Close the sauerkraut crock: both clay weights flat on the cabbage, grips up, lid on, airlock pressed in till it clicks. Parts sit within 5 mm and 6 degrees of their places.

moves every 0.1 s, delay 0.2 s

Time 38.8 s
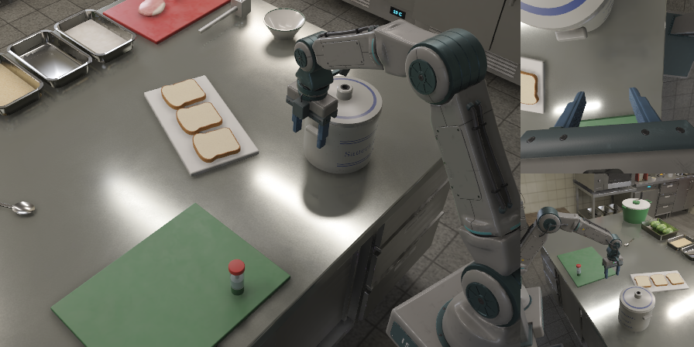C546 R528737508500600501570501428064e573639445

R470509448
R470508448
R470508447
R471509447
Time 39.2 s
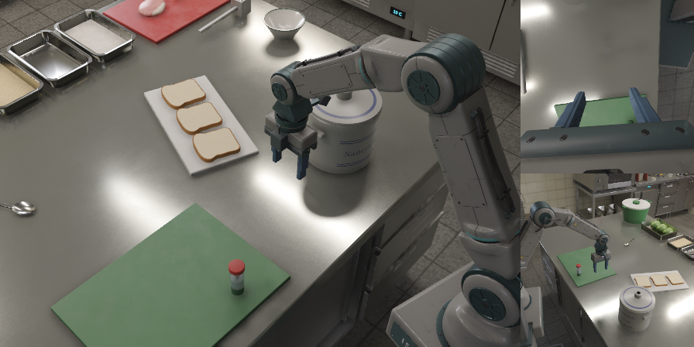C546 R516741487500600501570501428064e570636436

R471509447
R470509448
R470509448
R470510449
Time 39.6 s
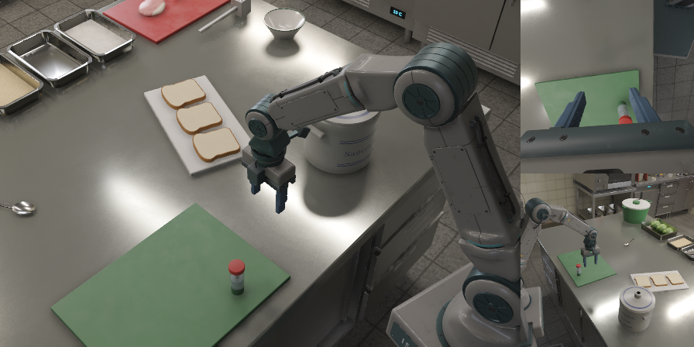C546 R504744466500600501570501428064e565635428

R473515452
R476520458500500500500
R484523471
R491520485
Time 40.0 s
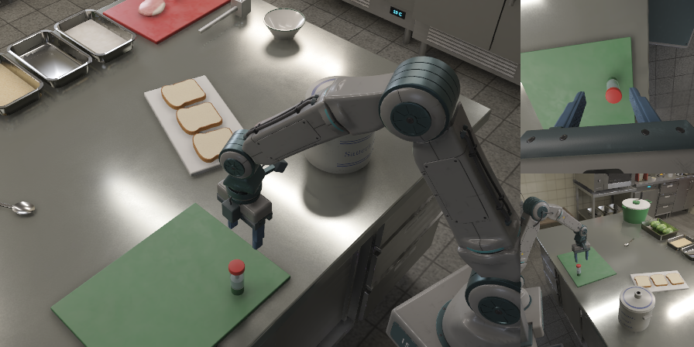C546 R493749446500600501570501428064e558636421

R498513496
hold
hold
hold
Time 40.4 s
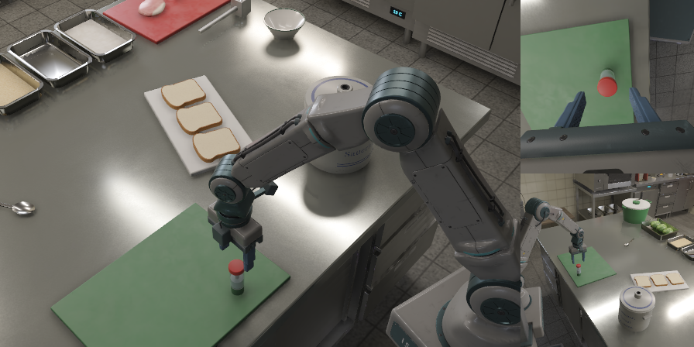C546 R490756440500600501570500428064e552639419

R500509500
R500518499
R500527499
R499527500
R500524500
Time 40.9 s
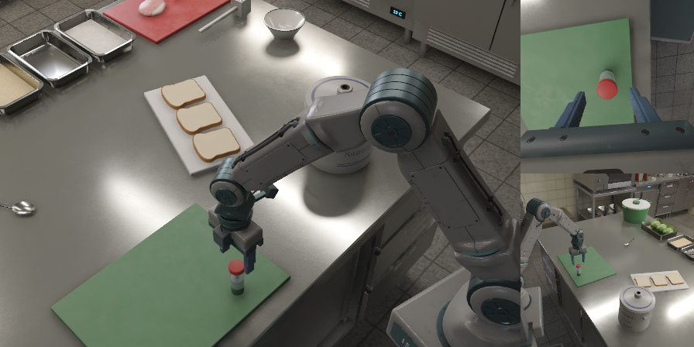C546 R490760440500600501570500428064e550641420

R500517500
R500509500
R500503500
hold
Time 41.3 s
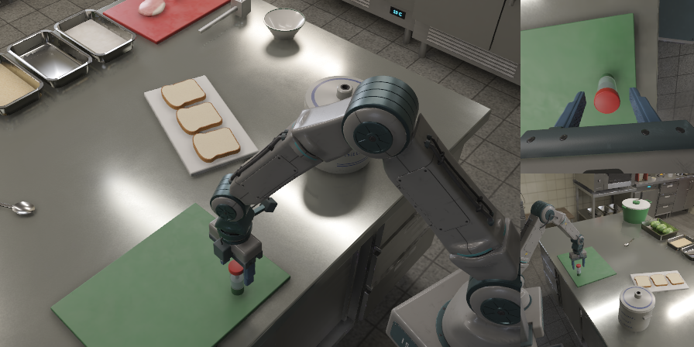C546 R490769440500600500570500428064e546645422

R500499500499500500460
R500499500499500500460
R500500500500500500460
R500500500500500500466
